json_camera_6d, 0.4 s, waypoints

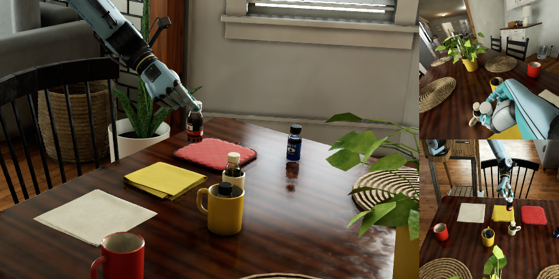R -39 -86 1614, 69 62 38, 17 37 -91, 14, tips 15 26 124, 15 64 126, 7 45 63, -10 42 56, -22 41 51. Camera 734, 4 -93 -37
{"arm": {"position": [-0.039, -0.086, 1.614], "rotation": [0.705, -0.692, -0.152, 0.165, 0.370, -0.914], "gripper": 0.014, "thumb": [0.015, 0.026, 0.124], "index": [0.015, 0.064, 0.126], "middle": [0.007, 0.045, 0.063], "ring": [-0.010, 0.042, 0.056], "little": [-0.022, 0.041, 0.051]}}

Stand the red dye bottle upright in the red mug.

{"arm": {"position": [-0.085, -0.035, 1.474], "rotation": [0.715, -0.643, -0.276, -0.034, 0.361, -0.932], "gripper": 0.000, "thumb": [0.016, 0.043, 0.119], "index": [0.017, 0.047, 0.120], "middle": [0.007, 0.045, 0.062], "ring": [-0.010, 0.043, 0.056], "little": [-0.021, 0.041, 0.051]}}
